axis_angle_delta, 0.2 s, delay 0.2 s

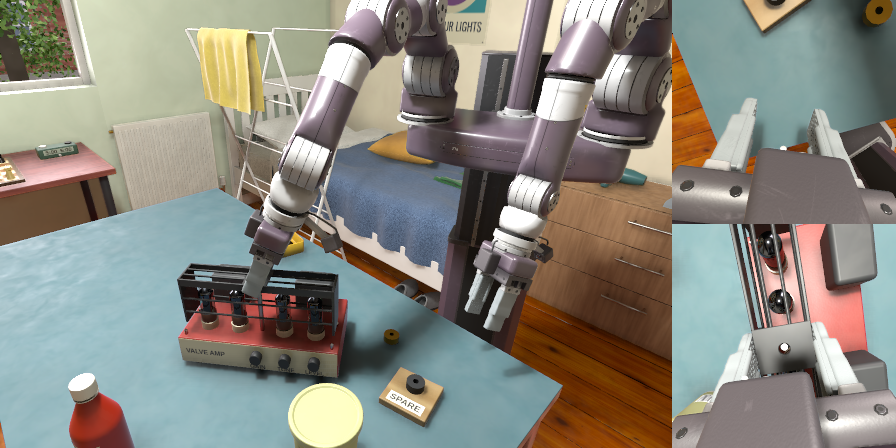R 558 -321 179, 13 -36 -92, -95 -31 -1, 51. L 387 33 108, 34 -15 -93, -75 -64 -17, 50. Base. Camera 1017 51 573, -80 -39 -45, -45 90 1

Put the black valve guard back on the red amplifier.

right position: -0.1 0.0 -0.9; gripper: 3.0
left position: 0.0 0.0 0.0
